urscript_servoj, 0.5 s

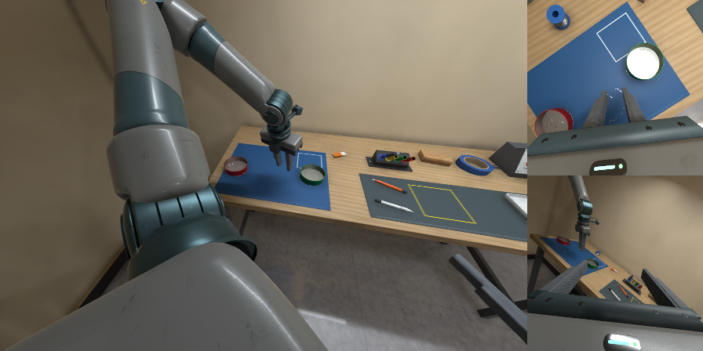R joints 28 23 -6 143 -104 69 -26, 477 -40 244, 36 93 -7, 87 -31 38, 128. L joints -14 124 -5 136 79 -47 79, 448 451 75, 28 10 -95, 33 -94 0, 35. Torso joints 587. Camera 99 70 514, 40 60 -70, 83 -55 0
servoj([0.4816, 0.3978, -0.1127, 2.4964, -1.8097, 1.2099, -0.4464]) # right
rq_move(0) # right
servoj([-0.2497, 2.1640, -0.0786, 2.3819, 1.3779, -0.8268, 1.3866]) # left
rq_move(185) # left
set_torso([0.587])

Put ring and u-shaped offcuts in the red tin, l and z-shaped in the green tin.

servoj([0.4833, 0.3979, -0.1122, 2.4975, -1.8081, 1.2102, -0.4450]) # right
servoj([-0.6726, 2.2649, 0.2841, 2.3142, 1.0259, -0.8515, 1.7844]) # left
